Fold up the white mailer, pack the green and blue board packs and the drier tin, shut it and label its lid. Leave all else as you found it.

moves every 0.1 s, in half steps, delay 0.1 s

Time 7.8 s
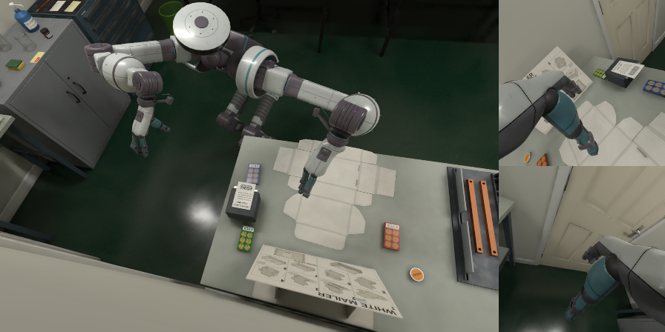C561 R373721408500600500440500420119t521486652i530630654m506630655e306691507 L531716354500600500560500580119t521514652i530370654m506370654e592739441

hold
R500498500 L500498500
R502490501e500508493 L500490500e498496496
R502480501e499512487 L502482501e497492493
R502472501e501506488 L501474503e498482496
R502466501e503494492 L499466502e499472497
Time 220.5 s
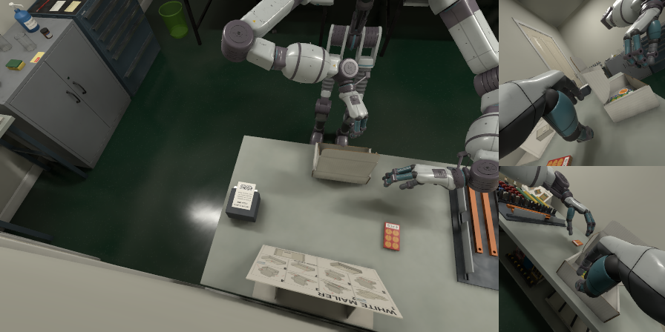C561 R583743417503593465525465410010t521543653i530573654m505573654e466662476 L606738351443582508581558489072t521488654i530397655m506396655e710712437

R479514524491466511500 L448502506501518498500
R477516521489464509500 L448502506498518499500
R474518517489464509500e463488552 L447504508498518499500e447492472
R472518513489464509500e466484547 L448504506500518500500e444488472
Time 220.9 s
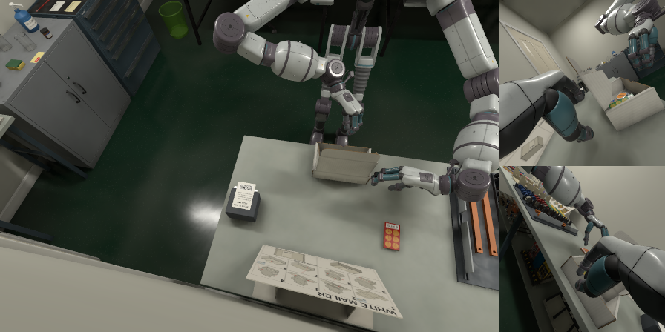C561 R579745421504591459547462420010t521543653i530573654m505573654e458660486 L596739352444582514579557479072t521488654i530397655m506396655e698711431

R473520508491466511500e468488548 L448504506500518500500
R472520506491466511500e467508557 L450506507501516498500
R472520503491464511500e468514558 L450504510501512498500
R472522503489464509500e474510550 L450508514500510500500
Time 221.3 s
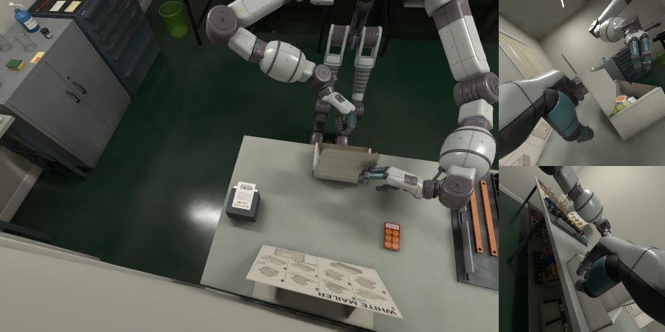C561 R574749422508588453568461438010t521543653i530573654m505573654e452660497 L586739354447582521576557470072t521488654i530397655m506396655e686709426

R473520497489464509500 L449504512500508500500
R474522492491466511500 L452504514500506500500
R478522486491466511500 L455506521500504500500
R481522482492468509500 L458504527
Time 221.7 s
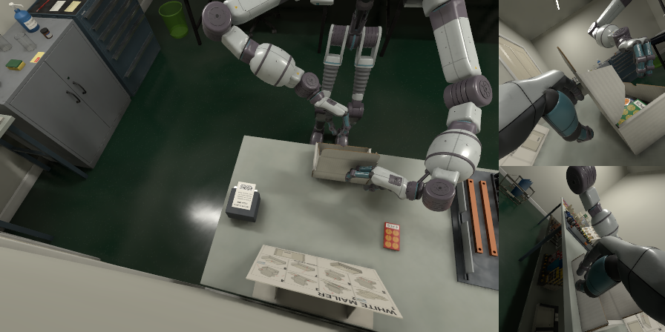C561 R568753421514585449584463461010t521543653i530573654m505573654e448661503 L575740357448582524574558466072t521488654i530397655m506396655e678710425

R484520477493472507500 L457502529
R488516478494480506500 L463502526
R494512487 L480502516
L495500504
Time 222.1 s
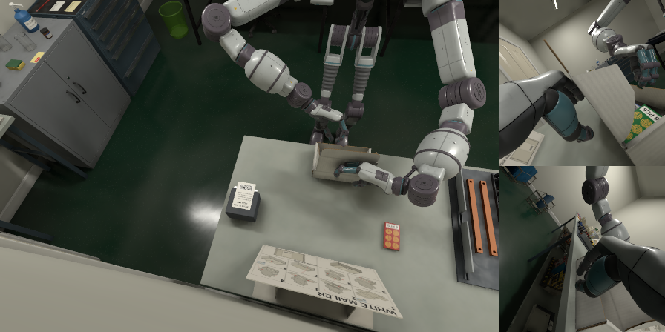C561 R566757417519583447592466479010t521543653i530573654m505573654e448664504 L567741362448582524574557465072t521488654i530397655m506396655e677712426

hold
hold
hold
R497500493 L501500513e515500503
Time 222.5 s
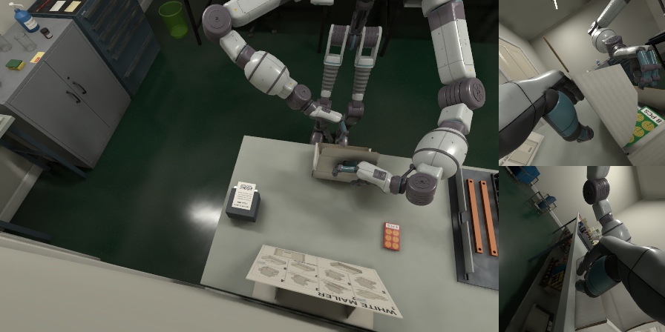C561 R566757417519583447592466479010t521543653i530573654m505573654e448664504 L567741362448582524574557466072t521488654i530397655m506396655e677712426

R496500488500498500500 L503500524498502499500
R494500487 L505502525496506502500i500499500
R496500488 L503504521494512506500
L501506517491518506500
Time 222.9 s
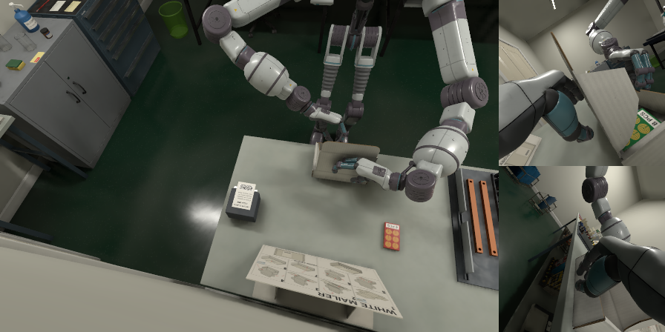C561 R565757415519583447592466480010t521543653i530573654m506573654e449665503 L567741367448582524573557462072t521489654i530396655m506396655e680713427

L499508516487522508500
L496512517486524510500
Rm500501500 L498514518487522508500
L498510513492514504500
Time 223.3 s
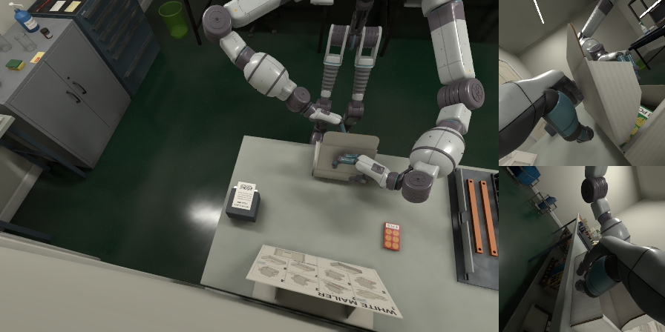C561 R565757414519583448592466480009t521543653i530573654m506573654e449665503 L567743370446580525562558447073t521489654i529395655m506396655e675714426

Rm500501501
Rm500501501
L500504500i502500500
Rm500502501
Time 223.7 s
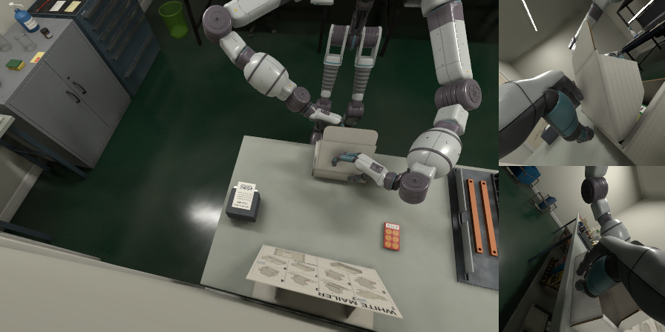C561 R565757414519583447592466480009t521543653i530573654m506573654e449665503 L567743371446580525559558444072t521489654i529396655m506396655e675714426

L499504502498502499500
L500510507495508504500i502501500
L499516512491516506500
L498520513487518501500
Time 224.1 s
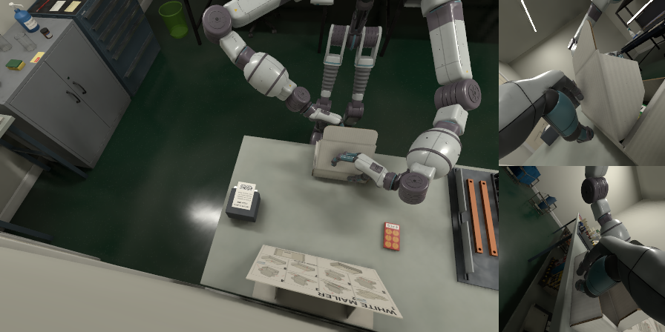C561 R565757414519583447592466480010t521543653i530573654m506573654e449665503 L567744371445579526556558441073t521489654i529395654m506396655e673715426

R501500503503500499500 L497516512486516493500
R510496528509504501500 L499512509490510493500
R521490555516508501500 L501508503493504496500i501503500
R528482569526512501500m500499499 L502508504491502492500e513490494
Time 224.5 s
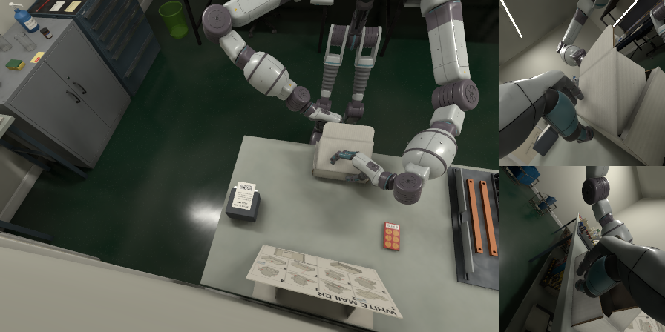C561 R566757418518585450591467477010t521543653i530573654m506574655e449659501 L566746373449582525551552432073t521489654i530394654m506396655e672713425

R528476567533516501500 L503508507484502487500i501504501e522486496
R527458549537518503500 L502508508480500487500e527486496
R523440530537518503500e552360443 L503510507478500486500i500505500
R519432503538516504500 L503510507479498484500
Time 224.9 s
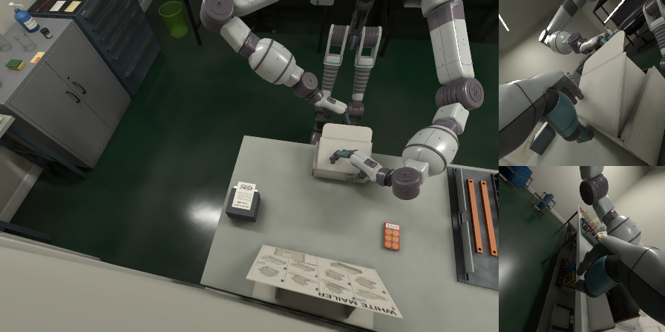C561 R571750431513594469588474460010t521543653i530573654m506573654e457635491 L567747374455588516555541427073t521489654i531394655m506396655e676710424

R511434476537516503500 L503512507479498484500i500506500
R502456446532514502500 L502512504479496484500i500505500
R492486432525512502500 L502512504480496487500
R492500451 L502508501487498491500
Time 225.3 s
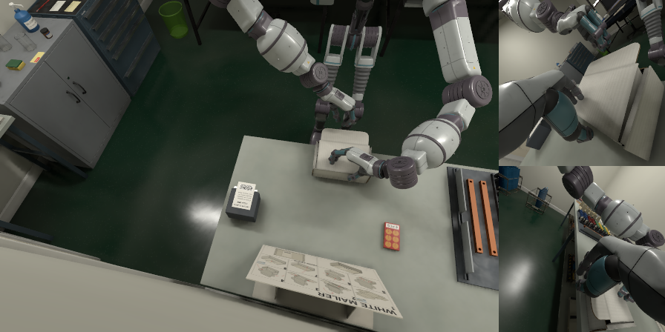C561 R573740426509599491583487446010t521543653i530573654m506573654e473611480 L567749376466594503560524424072t521489654i530395655m506396655e680708424

R494500479 L501506498
Li501506500
Li501507500
R503500499500500500500
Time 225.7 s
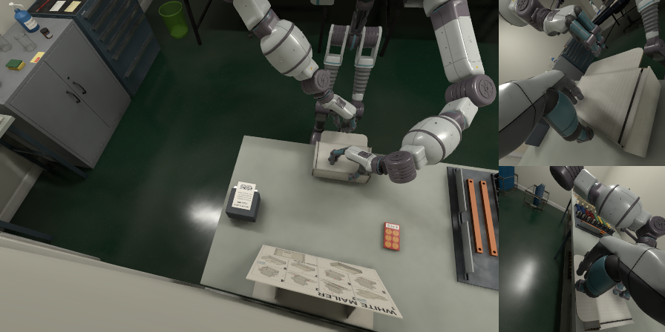C561 R572740422509599494582489444010t521543653i530573654m506573654e475609479 L567749376467595500561520423073t521489654i530395654m506396655e681708424

Li501506500
R501512498e490516501
R502532501500502500500e484538494
R501544503 Li501507500
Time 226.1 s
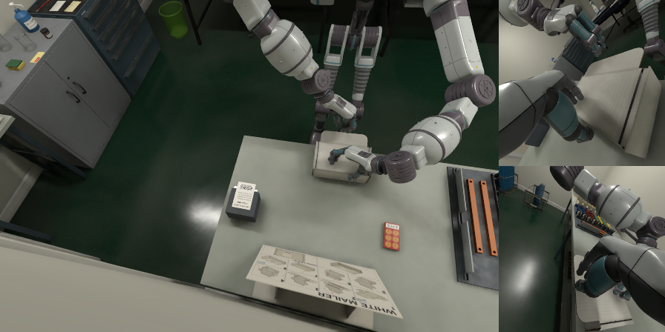C561 R572742422508599494582490444010t521543653i530573654m506573654e474613478 L567749376467594500561521423073t521489654i530395654m506396655e681708424

R500542500
R499540497
R499538494
R497538491
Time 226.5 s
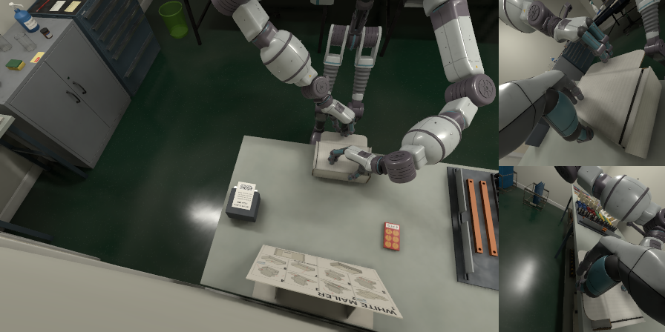C561 R572750422509599494582489443009t521543653i530573654m506572653e472621476 L567749376467595500561521423072t521489654i530395654m506396655e681708424

R494542487m500501502
R494534487 Li501507501
R497522491m500503503
R498504499
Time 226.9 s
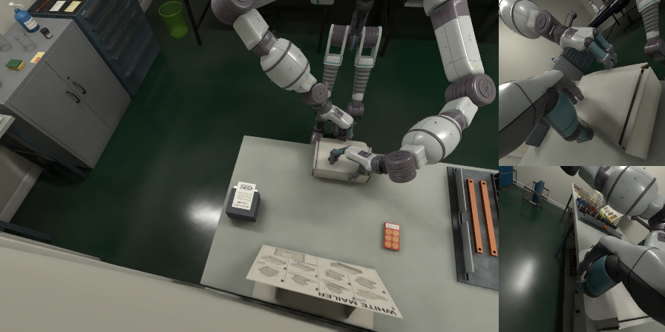C561 R572756420509599494582489443008t521543653i530573654m506570652e471627474 L567749376467594500561521423072t521489654i530396655m506396655e681708424

R501490510m499506504
R502480516m499506504
R505474518m499506503 Li501506500
R507472529
